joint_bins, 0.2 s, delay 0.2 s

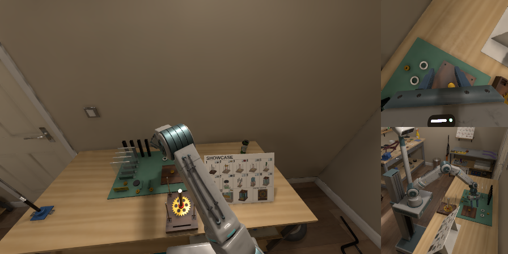R joints -31 50 -6 82 -35 49 -75, 654 189 144, 29 -41 -87, -81 -59 1, 50. Torso joints 599. Base. Camera 12 142 810, 83 -7 -55, -9 -100 0

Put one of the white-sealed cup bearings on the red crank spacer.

134 150 133 97 127 129 113 116 128 128 128 128
